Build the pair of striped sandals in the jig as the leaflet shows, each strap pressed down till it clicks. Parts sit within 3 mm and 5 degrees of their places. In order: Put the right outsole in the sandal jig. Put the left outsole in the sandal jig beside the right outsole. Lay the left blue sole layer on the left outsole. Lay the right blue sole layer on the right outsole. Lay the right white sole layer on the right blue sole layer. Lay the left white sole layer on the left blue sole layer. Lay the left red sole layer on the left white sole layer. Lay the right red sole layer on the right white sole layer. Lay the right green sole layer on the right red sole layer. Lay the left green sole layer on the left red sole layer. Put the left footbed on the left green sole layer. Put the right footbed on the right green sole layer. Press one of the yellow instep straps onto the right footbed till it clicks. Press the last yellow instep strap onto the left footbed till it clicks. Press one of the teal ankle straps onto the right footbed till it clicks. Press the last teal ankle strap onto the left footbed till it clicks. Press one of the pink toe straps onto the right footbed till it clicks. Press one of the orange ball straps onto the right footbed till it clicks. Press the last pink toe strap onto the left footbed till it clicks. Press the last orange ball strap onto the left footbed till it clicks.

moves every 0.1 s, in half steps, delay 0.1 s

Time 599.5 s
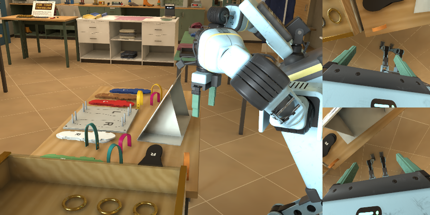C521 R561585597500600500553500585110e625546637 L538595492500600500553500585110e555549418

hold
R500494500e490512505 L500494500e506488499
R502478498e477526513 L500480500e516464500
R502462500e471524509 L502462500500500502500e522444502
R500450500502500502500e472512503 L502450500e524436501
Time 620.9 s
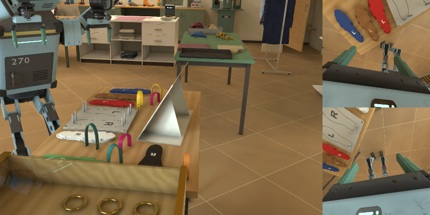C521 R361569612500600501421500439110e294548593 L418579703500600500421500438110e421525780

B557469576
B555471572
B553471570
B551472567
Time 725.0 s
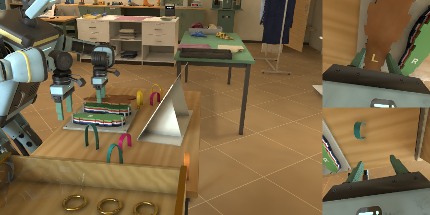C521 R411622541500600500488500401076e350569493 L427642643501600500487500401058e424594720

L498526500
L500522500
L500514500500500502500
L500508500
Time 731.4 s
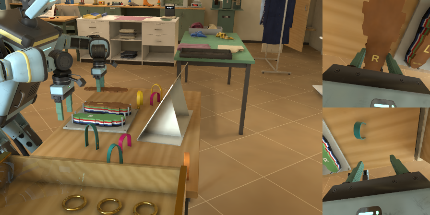C521 R411622541500600500488500401076e351569493 L418640680501600500486501401059e402590759

L476500376e580520381
L485500377e567518376
L492500374e554512371
L504500375498498500500
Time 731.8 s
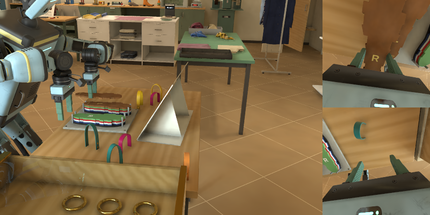C521 R411622541500600500488500401076e351569493 L413640653500600500486500401058e420595733

L514498374
L526500372
L535500374
L534500386
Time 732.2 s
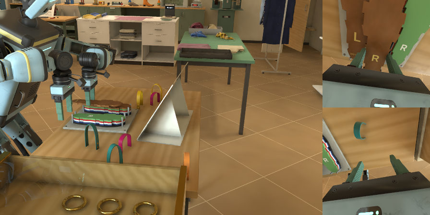C521 R411622541500600500488500401076e351569493 L417640625500600500487500401058e427596705

L530498404
L522500439
L511502473
L507506491
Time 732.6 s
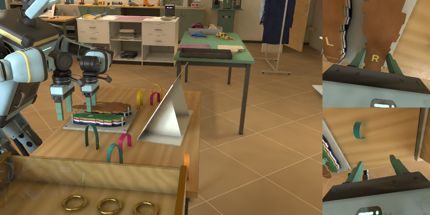C521 R411622541500600500488500401076e351569493 L422640607500600500487500401058e426594685

L504506498
L500504500
L500502502
hold
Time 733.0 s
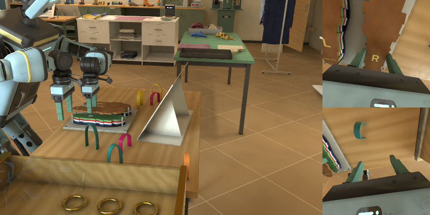C521 R411622541500600500488500401076e350569493 L422641607501600500487500401058e426595684

hold
hold
L500500498
L500502498500502500500
L500506496
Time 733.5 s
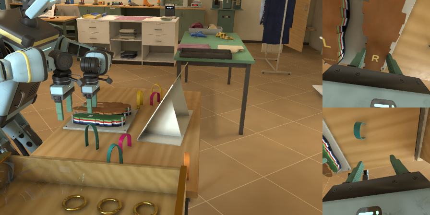C521 R411622541500600500488500401076e350569493 L423641607501600500487500401058e426595684

L500510496
L500516498e500500498
L500522500
L502522502
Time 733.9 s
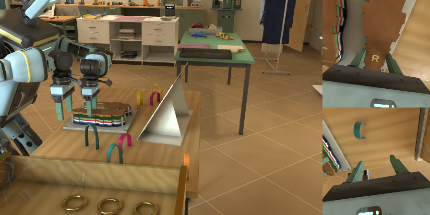C521 R411622541500600500488500401076e350569493 L422644606501600500486500401058e425596683

L500520500
L500514500
L500508500
hold
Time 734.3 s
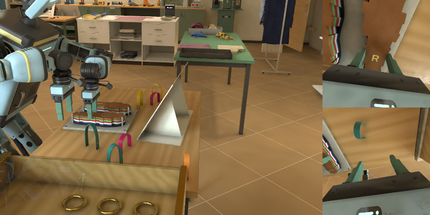C521 R411622541500600500488500401076e350569493 L423648606501600500486500401058e425597684

L500502500500502502500
hold
hold
L500502500500500500517
hold
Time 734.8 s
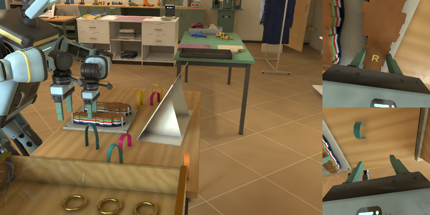C521 R411622541500600500488500401076e350569493 L423648606501600500486500401058e425597683

hold
hold
hold
L500488502
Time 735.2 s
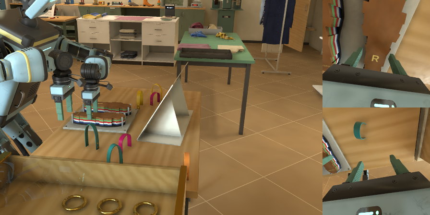C521 R411622541500600500488500401076e350569493 L423648606501600500486500401075e425597683

L505474506500498502508
L521448524500488500500
L539432546500478500500
L560442574500468500500
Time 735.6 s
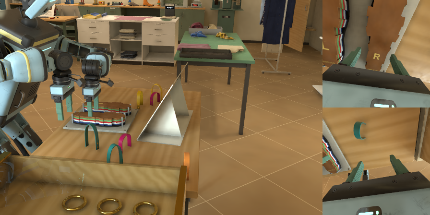C521 R411622541500600500488500401076e350569493 L425642609500600500490500401083e426595686

L577466594500460500500e510478587
L586486603500454500500
L586496605500454502500
L586502605500454502500
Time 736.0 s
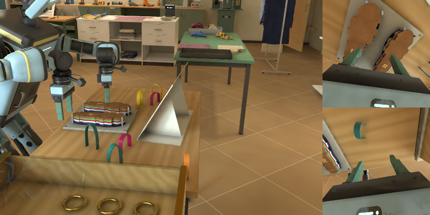C521 R411622541500600500488500401076e350569493 L440633627501600500519500402083e428590703

L588502607500452500500
L588500607502452500500e489488564
L588500607502454500500e488486556
L586500605500454500500e489490545
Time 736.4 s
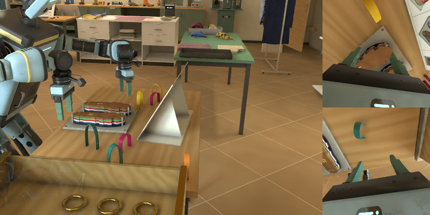C521 R411622541500600500488500401076e350569493 L460633651500600500552500415083e425590719

L586502605500454500500e490492535
L586500605502454500500e492490523
L584500604502454500500e495488513
L577502594500458498500e500488504
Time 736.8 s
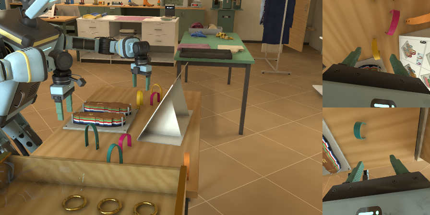C521 R411622541500600500488500401076e350569493 L479633674499600500579500438083e423587727

L565502577500466498500
L542500550502478500500
L520500522502490500500
L509500505502496498500
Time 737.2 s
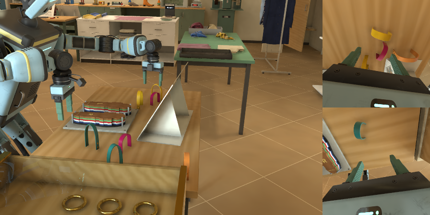C521 R411622541500600500488500401076e350569493 L492633691499600499592501461083e424585726

hold
L500500500
hold
L500500500
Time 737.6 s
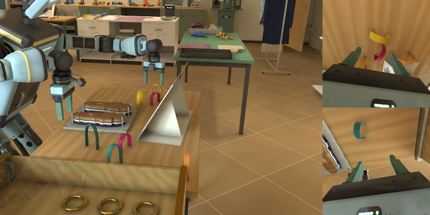C521 R411622541500600500488500401076e350569493 L494633692500600500593500463083e424585726

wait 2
L502504504
L507514507500502500500
L510532519500504500500
L513548529
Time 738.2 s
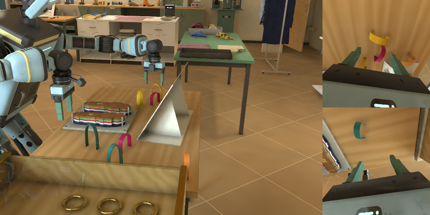C521 R411622541500600500488500401076e350569493 L494634693500600500593500462083e424585726

L516556534
L516552533
L511538523
L503520510
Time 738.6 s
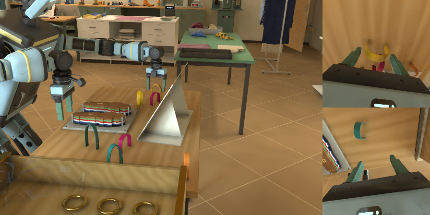C521 R411622541500600500488500401076e350569493 L498645699500600500592500461083e424590724

L500506502
hold
L500500500500500500469
hold
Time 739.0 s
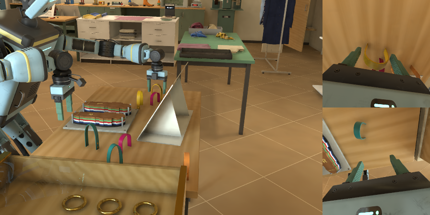C521 R411622541500600500488500401076e350569493 L498648701500600500592500461083e424591724

hold
L500500500
hold
hold
L498490500
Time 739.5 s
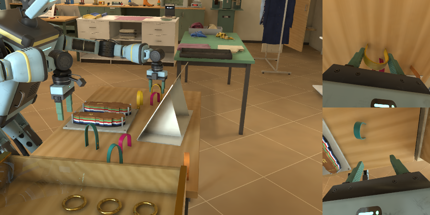C521 R411622541500600500488500401076e350569493 L498648701500600500592500461065e424591724

L494476499
L475448493
L452426487e480474560
L430430483
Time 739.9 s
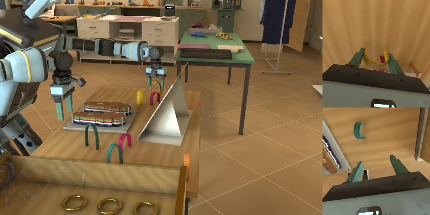C521 R411622541500600500488500401076e350569493 L496642700500600500592500461065e423589728

L413448479
L403468474
L392486471
L388498468e465506550
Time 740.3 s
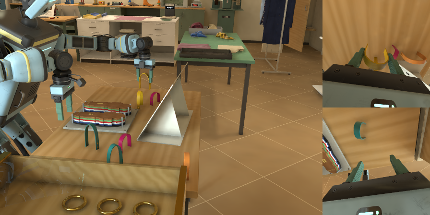C521 R411622541500600500488500401076e350569493 L478631696501600500592499461065e416587742

L389500462500500502500e472502537
L400500449
L412502431
L426504415500504502500
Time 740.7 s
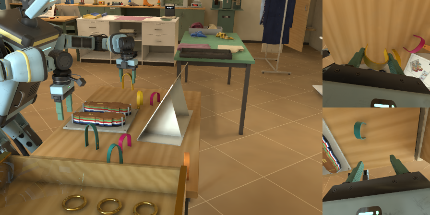C521 R411622541500600500488500401076e350569493 L454630687501600500592499461065e411588750

L433502403500510502500
L444500389500526502500e544506427
L458500376500550502500e550502408
L471500360498570500500e554488384
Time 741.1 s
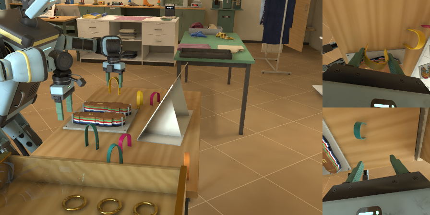C521 R411622541500600500488500401076e351569493 L439631667500600501588500452065e417591739

L479500347498580500500e550474366
L485498343498586500500e537476355
L487500342498588500500e520488353
L488502354498582500500e507488360
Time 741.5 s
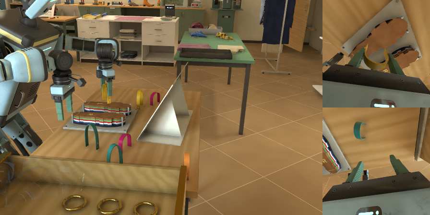C521 R411622541500600500488500401076e351569493 L434631635500600501546501411065e428587710

L488500375498570498500
L492500410498550498500
L497502450498528500500
L502506482498512500500
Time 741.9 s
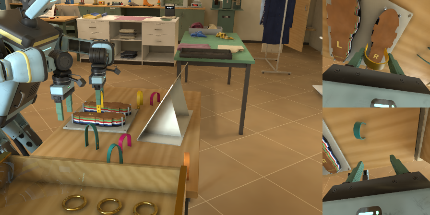C521 R411622541500600500488500401076e351569493 L432631607500600501496501400065e428585684

L502510496
L500510500
hold
hold
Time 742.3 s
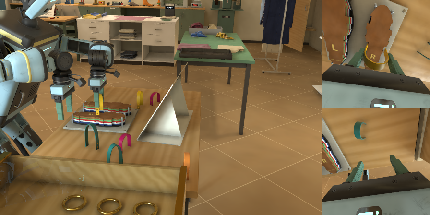C521 R411622541500600500488500401076e351569493 L432633605500600501490501400065e427585682

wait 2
L500502500
L500508500
L498512500
L498514500
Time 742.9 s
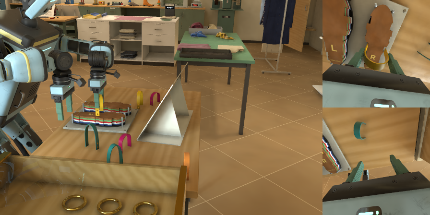C521 R411622541500600500488500401076e350569493 L432634605500600501491501400065e427586682

L498514500
L500514500
L500512500
L500512500
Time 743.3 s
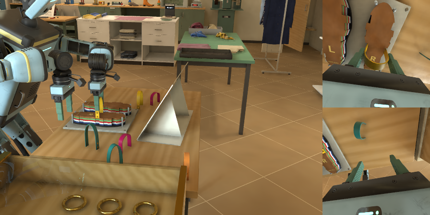C521 R411622541500600500488500401076e350569493 L431637605500600501491501400065e427588682

L500514500
L500514500
L500514500
L500514500
